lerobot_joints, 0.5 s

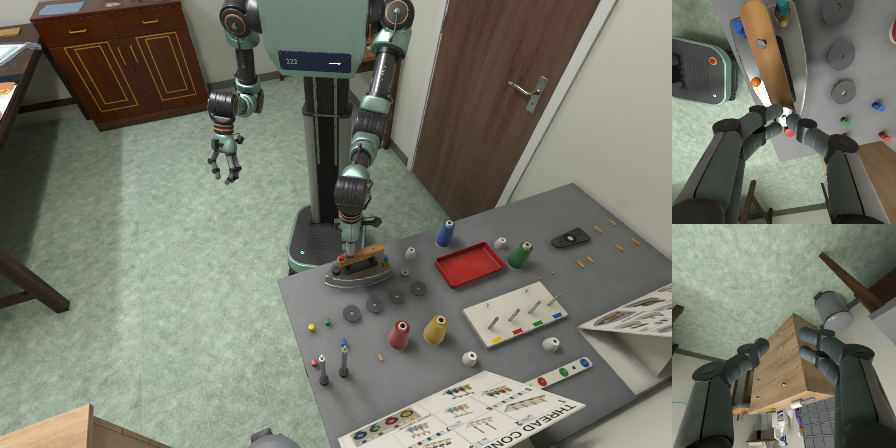R joints -15 8 138 0 -100 -64, 390 -278 188, 39 -11 -91, 36 93 5, 32, tips 0 -25 145, 12 24 147, -12 24 147. L joints 39 -9 62 -7 -102 -167, 609 162 147, 0 0 -100, 99 16 0, 3, tips 0 11 145, 12 -9 147, -12 -9 146. Torso joints 824. Base. Camera 1189 199 942, -65 -8 -76, -12 99 0
{"right_j1.pos": -15.1, "right_j2.pos": 8.2, "right_j3.pos": 137.9, "right_j4.pos": 0.3, "right_j5.pos": -99.9, "right_j6.pos": -64.1, "right_grip.pos": 26, "right_thumb_x.pos": 0.0, "right_thumb_y.pos": -25.2, "right_thumb_z.pos": 145.1, "right_index_x.pos": 11.5, "right_index_y.pos": 24.0, "right_index_z.pos": 146.6, "right_middle_x.pos": -11.5, "right_middle_y.pos": 24.0, "right_middle_z.pos": 146.6, "left_j1.pos": 39.4, "left_j2.pos": -8.7, "left_j3.pos": 62.0, "left_j4.pos": -6.9, "left_j5.pos": -101.7, "left_j6.pos": -166.6, "left_grip.pos": 2, "left_thumb_x.pos": 0.0, "left_thumb_y.pos": 10.9, "left_thumb_z.pos": 145.3, "left_index_x.pos": 11.5, "left_index_y.pos": -8.9, "left_index_z.pos": 146.7, "left_middle_x.pos": -11.5, "left_middle_y.pos": -9.4, "left_middle_z.pos": 146.4, "t1.pos": 823.9, "forward.pos": 0.0, "left.pos": 0.0, "turn_left.pos": 0.0}

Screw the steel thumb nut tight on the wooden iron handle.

{"right_j1.pos": -15.2, "right_j2.pos": 8.2, "right_j3.pos": 138.1, "right_j4.pos": 0.3, "right_j5.pos": -99.9, "right_j6.pos": -64.1, "right_grip.pos": 26, "right_thumb_x.pos": 0.0, "right_thumb_y.pos": -25.5, "right_thumb_z.pos": 145.2, "right_index_x.pos": 11.5, "right_index_y.pos": 24.4, "right_index_z.pos": 146.7, "right_middle_x.pos": -11.5, "right_middle_y.pos": 24.4, "right_middle_z.pos": 146.7, "left_j1.pos": 39.4, "left_j2.pos": -8.7, "left_j3.pos": 62.5, "left_j4.pos": -6.9, "left_j5.pos": -102.3, "left_j6.pos": -118.6, "left_grip.pos": 3, "left_thumb_x.pos": 0.0, "left_thumb_y.pos": 10.3, "left_thumb_z.pos": 145.2, "left_index_x.pos": 11.5, "left_index_y.pos": -9.7, "left_index_z.pos": 146.3, "left_middle_x.pos": -11.5, "left_middle_y.pos": -10.0, "left_middle_z.pos": 147.0, "t1.pos": 824.0, "forward.pos": 0.0, "left.pos": -0.1, "turn_left.pos": 0.0}
